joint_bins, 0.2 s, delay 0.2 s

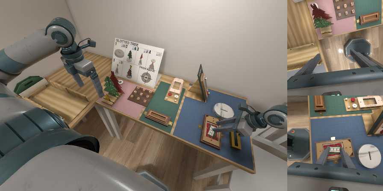R joints 85 48 -108 108 -91 47 -22, 575 -166 70, 8 41 -91, 98 -18 0, 45. L joints -14 80 34 139 98 -111 46, 325 460 263, 0 0 -100, 0 -100 0, 128. Torso joints 751. Base. Camera 121 41 670, 56 33 -76, 51 -86 0

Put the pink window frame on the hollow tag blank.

132 117 126 133 105 124 177 110 128 128 128 128 128 128 128 255 127 128 128 128
